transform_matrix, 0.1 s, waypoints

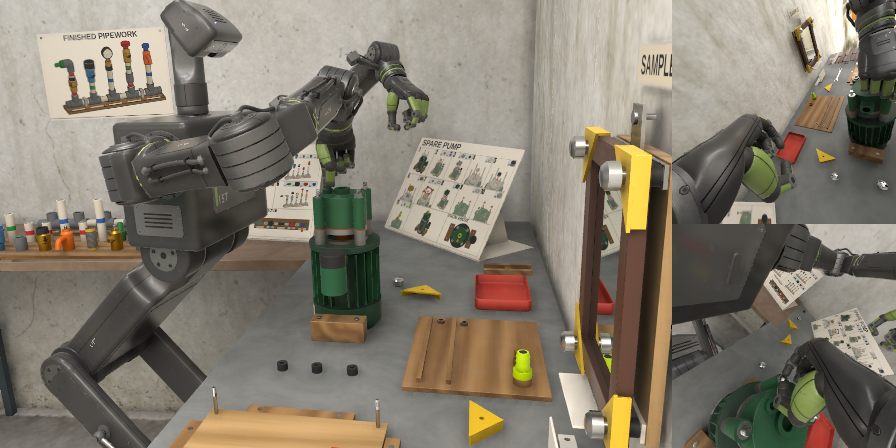R 289 39 258, 0 -1 -100, -43 90 -1, 1, tips 17 35 105, 18 58 108, 7 44 68, -10 40 61, -21 40 55. L 371 297 338, 0 -26 -97, -82 55 -15, 8, tips 18 -30 106, 18 -64 108, 6 -44 74, -10 -40 66, -22 -39 60. Base. Camera 723 -1034 487, -36 90 -25, 93 36 -5
right matrix: -0.904 -0.428 0.003 0.289 -0.428 0.904 -0.009 0.039 0.002 -0.009 -1.000 0.258; gripper: 0.001; thumb: 0.017 0.035 0.105; index: 0.018 0.058 0.108; middle: 0.007 0.044 0.068; ring: -0.010 0.040 0.061; little: -0.021 0.040 0.055
left matrix: -0.573 -0.819 0.002 0.371 -0.792 0.554 -0.256 0.297 0.209 -0.148 -0.967 0.338; gripper: 0.008; thumb: 0.018 -0.030 0.106; index: 0.018 -0.064 0.108; middle: 0.006 -0.044 0.074; ring: -0.010 -0.040 0.066; little: -0.022 -0.039 0.060
base: 0.000 0.000 0.000

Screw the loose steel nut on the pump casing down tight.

right matrix: -1.000 -0.027 0.000 0.289 -0.027 1.000 0.002 0.039 0.000 0.002 -1.000 0.258; thumb: 0.018 0.042 0.102; index: 0.020 0.050 0.104; middle: 0.007 0.044 0.066; ring: -0.010 0.040 0.059; little: -0.021 0.040 0.053
left matrix: -0.573 -0.819 0.001 0.371 -0.792 0.554 -0.256 0.297 0.209 -0.148 -0.967 0.337; gripper: 0.009; thumb: 0.018 -0.030 0.107; little: -0.021 -0.039 0.060
